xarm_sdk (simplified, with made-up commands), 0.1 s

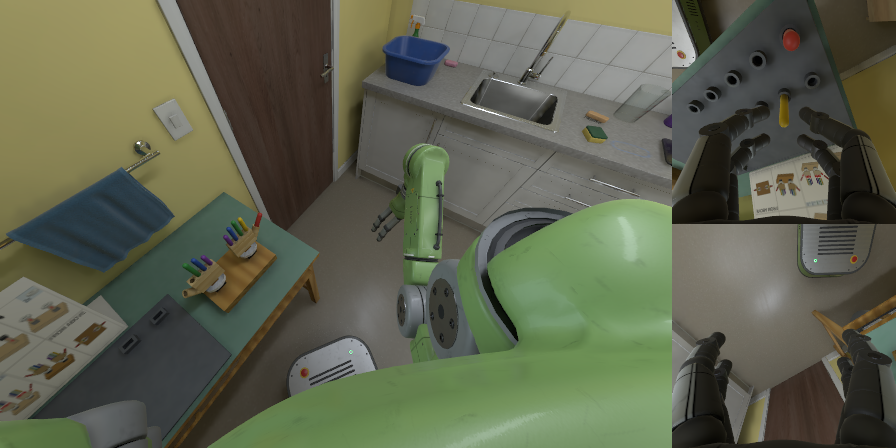R 380 -341 262, 0 0 -100, 0 100 0, 126, tips 18 -74 147, 18 74 147, -18 74 147, -18 -74 147. L 73 735 129, 26 0 -97, -2 100 0, 32, tips 19 24 147, 18 -24 147, -18 -24 147, -18 24 147. Base. Camera 96 -23 852, 51 -20 -84, -36 -93 0
right.set_servo_cartesian([380.3, -341.2, 261.9, -180.0, -0.1, 180.0])
right.set_gripper_position(850)
right.move_thumb(18.4, -73.9, 146.7)
right.move_index(18.4, 73.7, 146.7)
right.move_middle(-18.4, 73.7, 146.7)
right.move_ring(-18.4, -73.7, 146.7)
left.set_servo_cartesian([72.9, 734.8, 128.8, -179.9, 15.0, -179.0])
left.set_gripper_position(214)
left.move_thumb(18.6, 23.9, 146.6)
left.move_index(18.4, -23.8, 146.8)
left.move_middle(-18.4, -24.3, 146.7)
left.move_ring(-18.4, 24.4, 146.8)
base.move(0.0, 0.0, 0.0)

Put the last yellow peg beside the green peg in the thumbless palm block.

right.set_servo_cartesian([380.1, -340.9, 262.1, -180.0, -0.1, 180.0])
right.move_index(18.4, 73.6, 146.7)
right.move_middle(-18.4, 73.6, 146.7)
right.move_ring(-18.4, -73.6, 146.7)
left.set_servo_cartesian([72.1, 735.2, 121.9, -179.9, 15.0, -179.0])
left.set_gripper_position(216)
left.move_thumb(18.6, 24.0, 146.6)
left.move_index(18.4, -24.0, 146.9)
left.move_middle(-18.4, -24.3, 146.6)
left.move_ring(-18.4, 24.5, 146.7)
